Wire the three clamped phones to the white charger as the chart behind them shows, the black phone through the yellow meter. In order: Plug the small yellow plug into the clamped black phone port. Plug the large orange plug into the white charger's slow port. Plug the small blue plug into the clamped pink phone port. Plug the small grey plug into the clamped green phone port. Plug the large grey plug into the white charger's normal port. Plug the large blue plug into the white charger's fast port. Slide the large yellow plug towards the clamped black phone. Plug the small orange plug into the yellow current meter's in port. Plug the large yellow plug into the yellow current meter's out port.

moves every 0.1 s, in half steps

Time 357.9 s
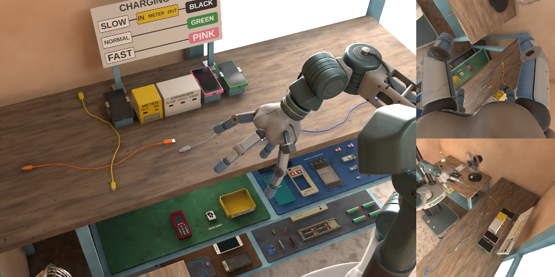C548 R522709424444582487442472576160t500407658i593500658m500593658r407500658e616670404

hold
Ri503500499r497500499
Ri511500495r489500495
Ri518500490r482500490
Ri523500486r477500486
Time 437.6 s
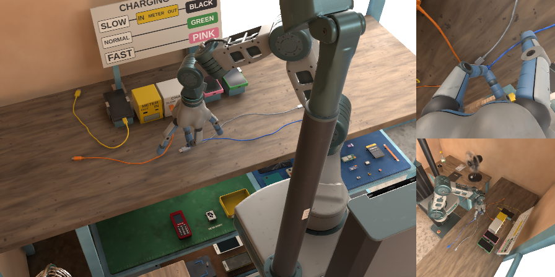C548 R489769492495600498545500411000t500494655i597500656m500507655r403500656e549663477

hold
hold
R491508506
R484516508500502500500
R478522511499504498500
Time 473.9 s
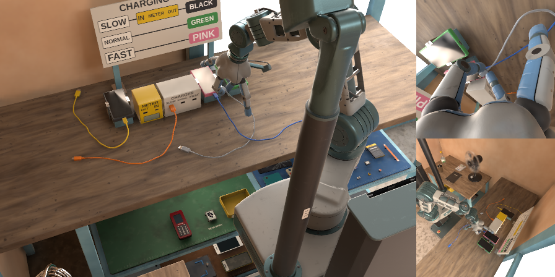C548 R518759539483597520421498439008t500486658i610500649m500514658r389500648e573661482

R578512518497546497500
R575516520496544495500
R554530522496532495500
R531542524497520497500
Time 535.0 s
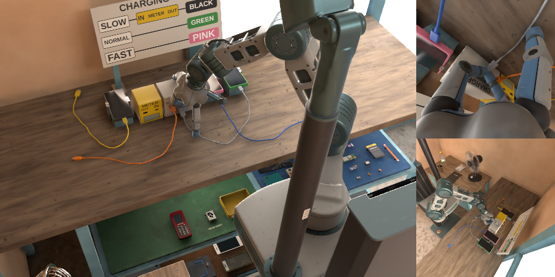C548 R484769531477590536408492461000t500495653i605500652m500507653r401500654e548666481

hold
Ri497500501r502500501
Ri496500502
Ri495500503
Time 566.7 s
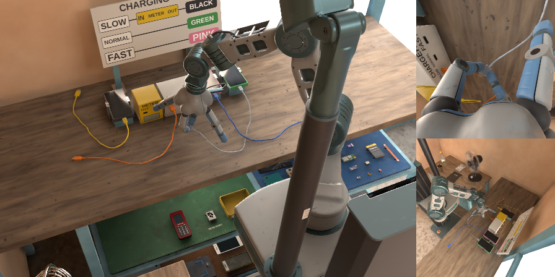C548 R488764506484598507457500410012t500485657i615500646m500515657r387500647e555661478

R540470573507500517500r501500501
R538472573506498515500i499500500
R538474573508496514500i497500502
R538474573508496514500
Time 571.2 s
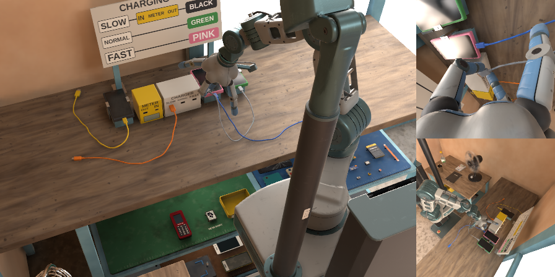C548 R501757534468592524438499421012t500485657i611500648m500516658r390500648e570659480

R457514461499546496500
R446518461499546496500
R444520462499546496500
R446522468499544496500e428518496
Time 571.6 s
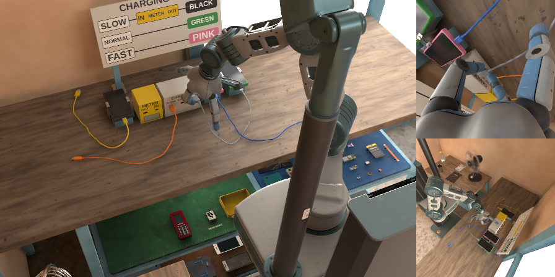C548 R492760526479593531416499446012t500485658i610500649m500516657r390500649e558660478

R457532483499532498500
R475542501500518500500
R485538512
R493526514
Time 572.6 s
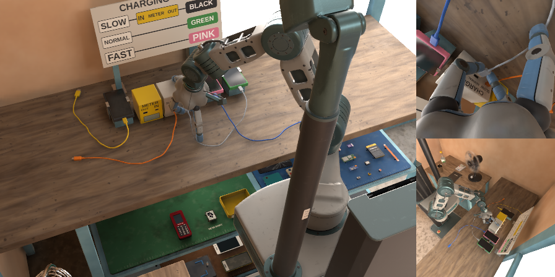C548 R485769526485593533408499460012t500485657i610500649m500516657r390500649e546665480

R499498509
R499498509
R498500507
R498500505
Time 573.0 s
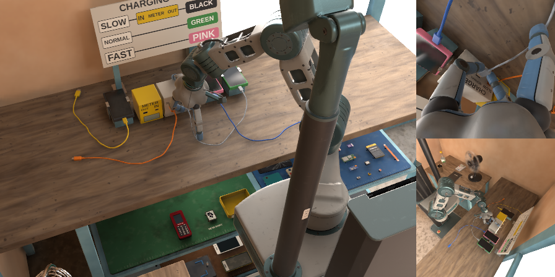C548 R485769528485593534408500460012t500485658i610500649m500516657r390500649e545665480

R497502503
R497502503
R497502503
hold
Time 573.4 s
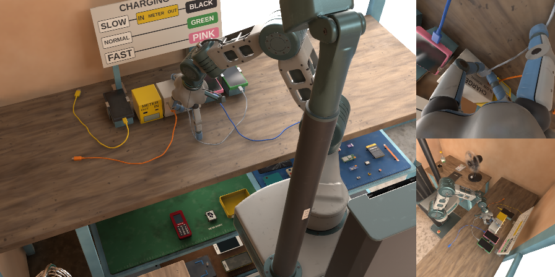C548 R484770529485593534408500460012t500485658i610500649m500516657r390500649e545665481

R498502501
hold
R499500503
R499500503
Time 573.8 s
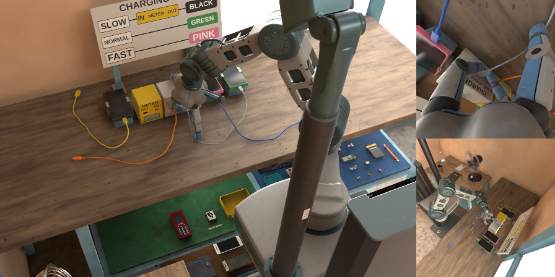C548 R484770529485593534408500460012t500485657i610500649m500516657r390500649e544666481

hold
hold
R501502502507500502500t500510495m500486493
R501504502512500504500t500518490i499500501m500474484r501500501
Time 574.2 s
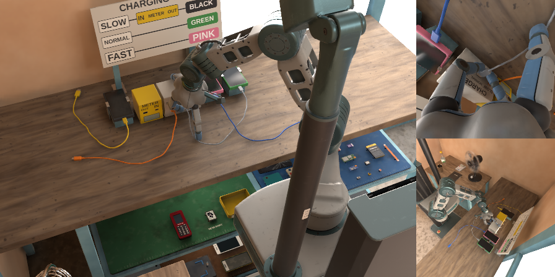C548 R484770529485592537408501460011t500485657i610500649m500515657r390500649e544666481

Rt500524484i495500503m500464474r505500503
Ri493500504r507500504
Rt500523485r507500504
R500504504i493500504r507500504
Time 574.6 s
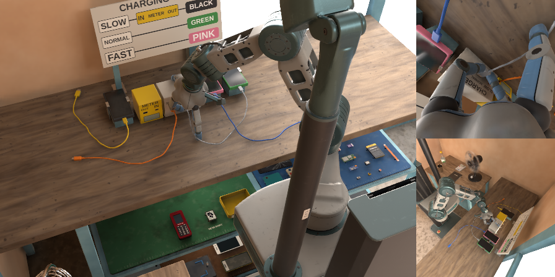C548 R484770529484591538408501460009t500487656i610500649m500515657r395500652e544665480

Ri493500504r507500504
hold
Ri493500504
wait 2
R500506504
hold
R498508507
R499508509
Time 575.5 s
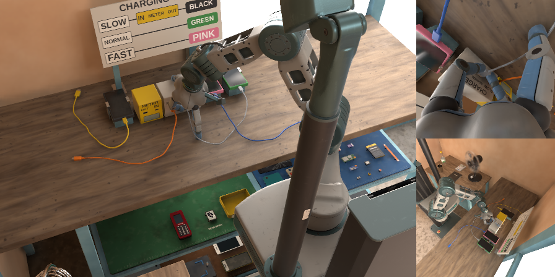C548 R484770529484591538409501460009t500487656i609500649m500515657r396500653e544666480

R499508509
R498508512
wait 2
R498510512
R497510514
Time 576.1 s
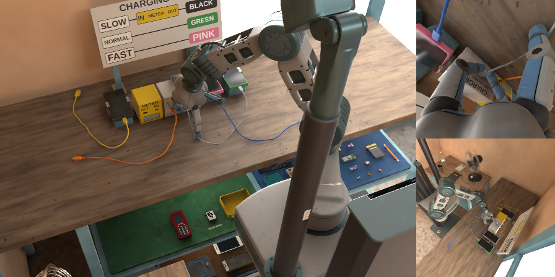C548 R484770530484591538409501460009t500487656i609500649m500515657r397500653e544666481

R496512517
R495514521
R494514524
R493514526
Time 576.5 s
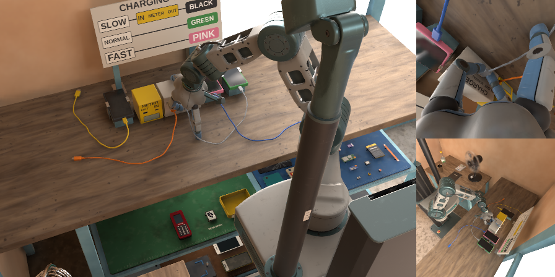C548 R484770530484591538409501459009t500487656i611500648m500515657r396500653e543666481

R494512528
R494512528i493500504
R494512528
R494512524
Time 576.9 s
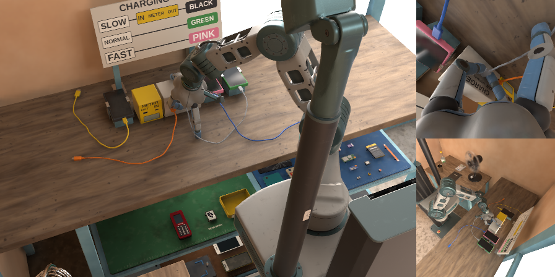C548 R483770532484591538409501459009t500487656i612500647m500515657r396500652e543666482

hold
hold
R497506510
R500500500i495500503r505500503
R499500498t500516490i498500501m500473482r499500499
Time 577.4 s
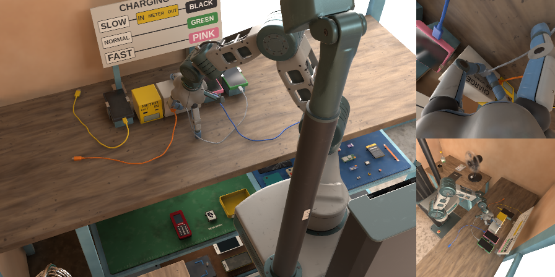C548 R483770531484591538409501459009t500487656i611500648m500515657r396500653e544666481

R499502498t500504497i506500496m500490494r489500493
Rt500496501i512500491m500502500
Rt500495501i513500490m500504500r486500490
R500500500t500495502i511500491m500504501r487500490
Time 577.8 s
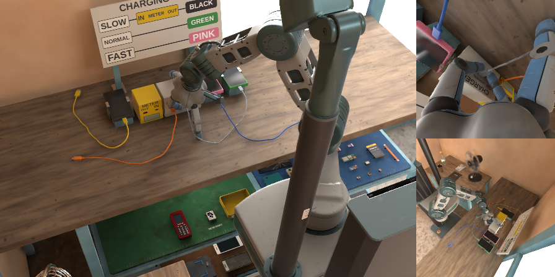C548 R483770531484591538408501460014t500483657i619500642m500516657r385500646e543666481

Rt500497501i508500494m500504501
Rt500499500i503500498m500504501
Rm500504501
Rt500501500m500505501
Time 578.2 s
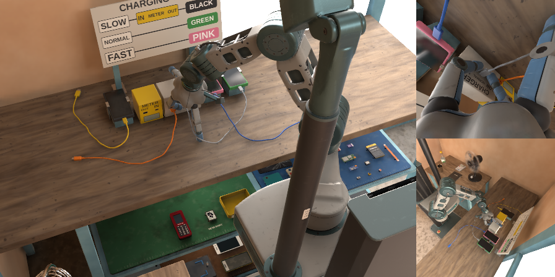C548 R483770531484591539408501460018t500481657i625500637m500518657r376500638e543666481

Ri499500501
R499500498500498500500m500505502
R500498496500486500500
R502494493500470500500
R503480492500464500500m500505502
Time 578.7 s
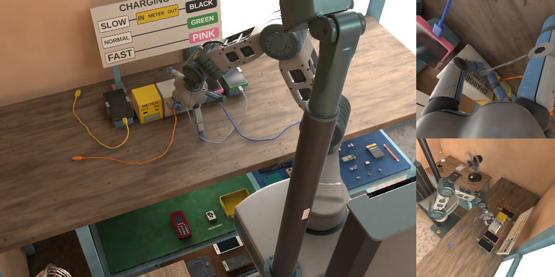C548 R483769530480591537413501451019t500481658i624500638m500519657r376500638e546665481

R506464493500466500500
R505452496500478500500m500500501
R504446500500490500500m500497500
R501446502m500497499
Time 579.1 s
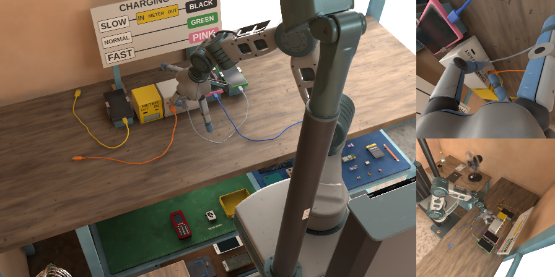C548 R484760529474591533423501437021t500481658i624500638m500522659r376500638e554662479

R498452501
R500472500m500499499
R500490500500500500500
hold
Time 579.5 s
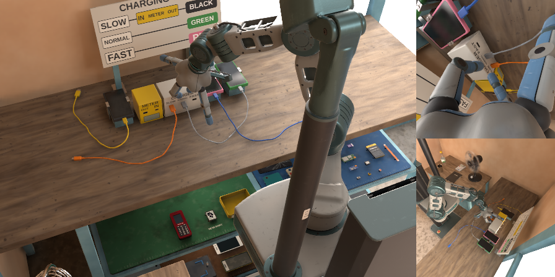C548 R484754529474591533423501436019t500481658i624500638m500519658r376500638e557660478

hold
R519500499497510499500t500496500m500503500
R543498494495522498500
R569496490490534497500
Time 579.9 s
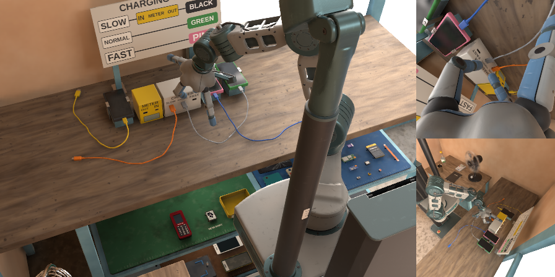C548 R490753529478592533417500444025t500478658i624500638m500522658r376500638e559660477

R589496486490542496500
R600496486488548496500
R604496487488550496500
R604498487487552499500
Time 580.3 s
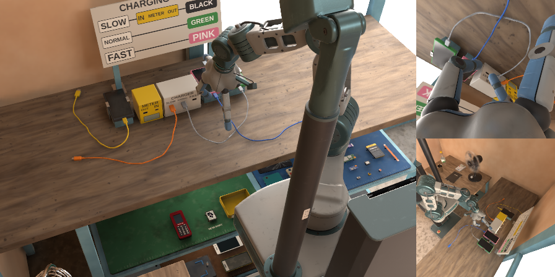C548 R511753526490595531403498476026t500477658i624500638m500522658r376500638e569657473

R604500487487554501500
R607504488490558508500
R607510488494560513500
R607514488497560519500
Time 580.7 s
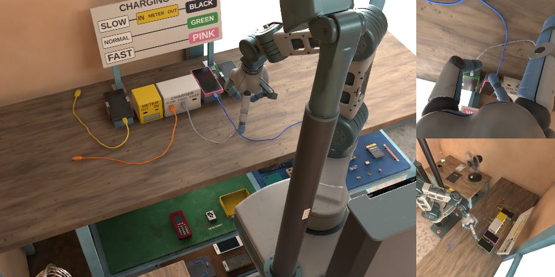C548 R533754523495596528402490517026t500477658i624500638m500522658r376500638e583656468

R605514488497562520500
R606514490493564520500
R606514490489564515500e556500467
R604514491480564510500
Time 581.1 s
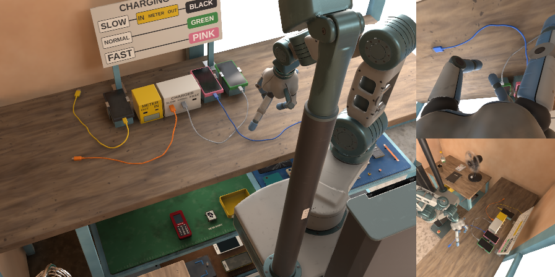C548 R555757521496597525422481560026t500477658i624500638m500522658r376500638e597656460

R605514488474564506500
R598514493472564505500
R594516493471560503500
R583518497475550501500
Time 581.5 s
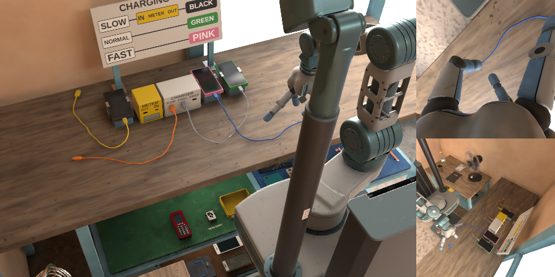C548 R575760519499600507456494590026t500477658i624500638m500522658r376500638e601656459

R564522505481536501500
R539528511489520500500
R520528512
R506518509
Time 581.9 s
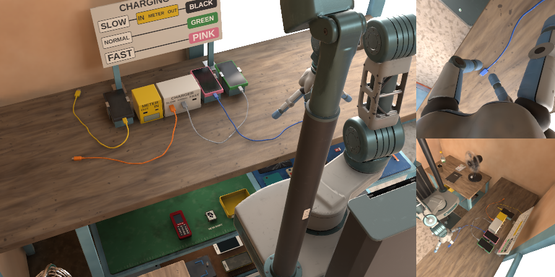C548 R583766521500600499468500595026t500477658i624500638m500522658r376500638e600657465

hold
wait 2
R501500502
hold
hold
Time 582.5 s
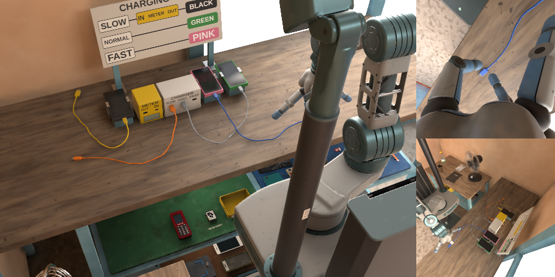C548 R583766521500600500468500595026t500477658i624500638m500522658r376500638e600657466

hold
R506510509
R511522517
R516532524
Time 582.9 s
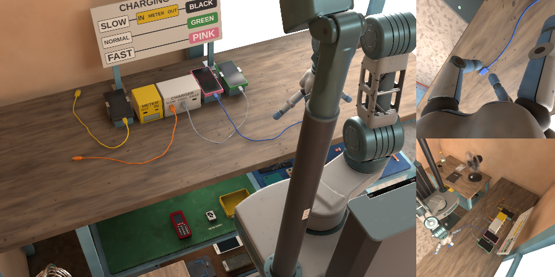C548 R584769523500600500468500595026t500477658i624500638m500522658r376500638e599658469

R516534524
R515534522
R513534521
R510528513
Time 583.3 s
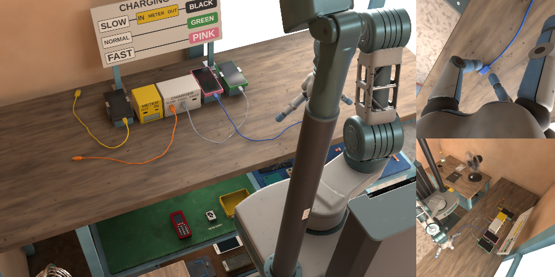C548 R587776528500600500468500595026t500477658i624500638m500522658r376500638e599660477

R503522507
R501512502
hold
hold
hold
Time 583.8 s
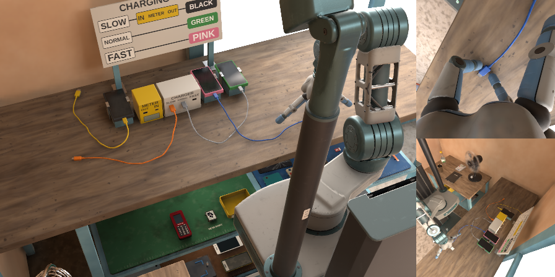C548 R587778528500600500468500595026t500477658i624500638m500522657r376500638e598661479

hold
Rm500501500
Rt500505500m500495500
hold
Rt500505500
Rt500505500m500495500
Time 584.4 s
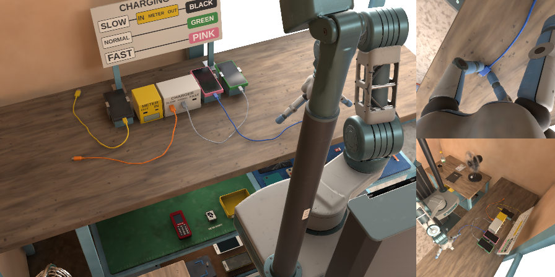C548 R588778528500600500468500595016t500482658i624500638m500518657r376500638e598661479

Rt500505500m500495500
Rt500505500m500495500
Rt500502499i499500501m500497499
Ri498500502m500497498r502500502
Ri497500503r503500503
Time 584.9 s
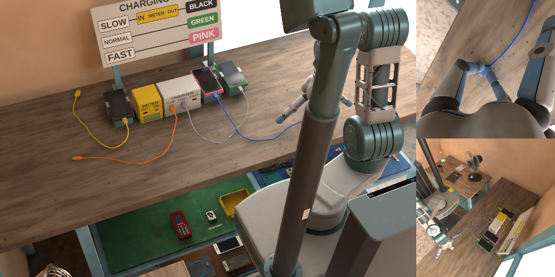C548 R587778528500600500468500595012t500485658i624500638m500516658r376500638e598661479

Ri497500503
Rr502500502
hold
hold
R498484501t500503499i499500501m500496498r502500501
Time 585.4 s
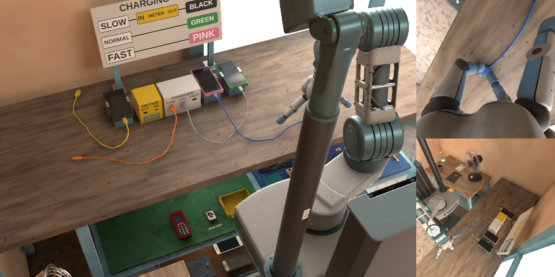C548 R587778528500600500468500595012t500485658i621500641m500516658r379500641e598661479

R497468503500496500500i498500502r502500502
R491468514501480497500t500504498i497500502m500495497r503500503
R484480526501462497500m500495498r506500504
R478492532501452497500i498500502r503500502
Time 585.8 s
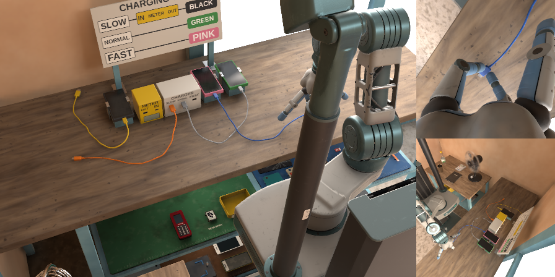C548 R586773531501600501455500590011t500485657i618500643m500516657r383500644e598660477

R478496532501450497500i495500504r502500501
R478496530503450497500i494500504r503500502
R476496531503450497500i498500501m500494497r504500503
R476496531504450499500t500502499i499500501
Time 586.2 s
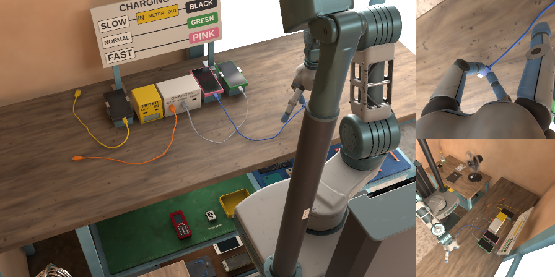C548 R581772538502600502426500568011t500486657i613500647m500516658r387500647e594662482

R473492530504450499500i499500501
R467488526506450498500
R459486523506450498500t500503499i500500499e488506503
R454482520506450498500
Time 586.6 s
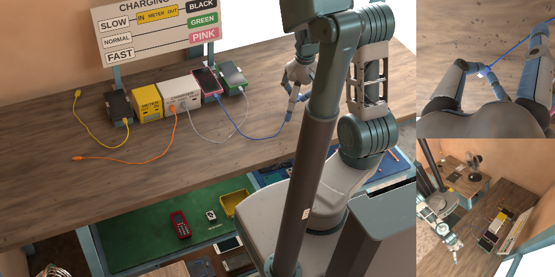C548 R574770543502600506407500537011t500485657i612500648m500515657r389500648e592663484

R451478517506452500500i499500500m500495498
R446476517506450500500
R446478515506450500500
R447478512508450499500
